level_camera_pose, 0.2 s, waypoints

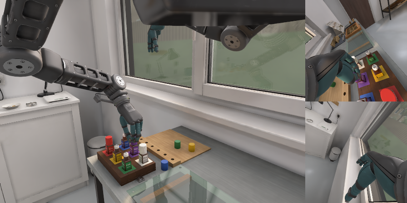R 4 12 1033, 0 100 0, -27 0 96, 96, tips 15 -12 123, 21 106 124, 4 106 125, -13 107 122. L -93 336 684, 0 100 0, -71 0 70, 0, tips 18 -41 121, 22 -50 121, 10 -60 123, -10 -43 56. Camera 432, -1 27 96, 100 3 0
R501503508500600500473500596096t500500500i500500500m500500500r500500500 L477584421500600500429500570000t500500500i500500500m500500500r500500500

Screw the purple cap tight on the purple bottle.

R501503509500600500473500596096 L478584422500600500473500596000t500488495i500502500m496509497r500499499
